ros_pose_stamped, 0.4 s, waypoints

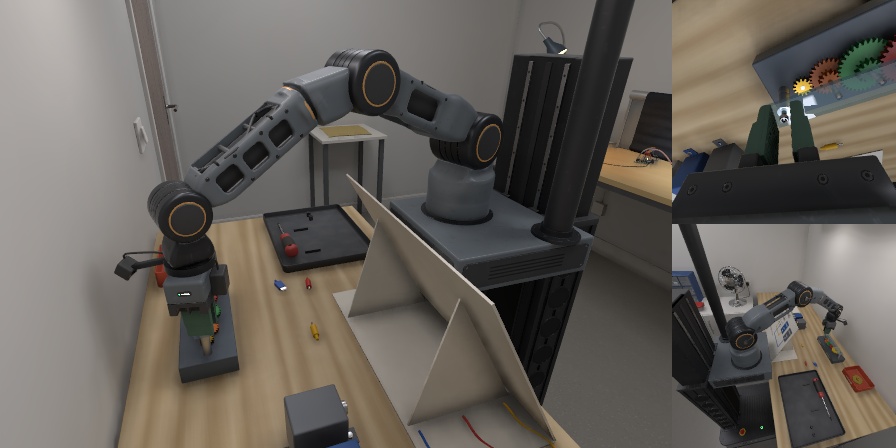R 621 185 99, -1 0 -100, -21 -98 0, 16. Base. Camera 566 717 498, -26 -86 -43, -96 29 -1
pose: {position: {x: 0.6214, y: 0.1852, z: 0.0990}, orientation: {x: 0.995, y: -0.104, z: -0.004, w: 0.001}}
gripper: {position: 0.0158}
base: {forward: 0.0000, left: 0.0000, turn_left: 0.000}

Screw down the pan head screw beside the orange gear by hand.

pose: {position: {x: 0.6214, y: 0.1853, z: 0.0989}, orientation: {x: 0.862, y: -0.507, z: -0.004, w: 0.004}}
gripper: {position: 0.0055}
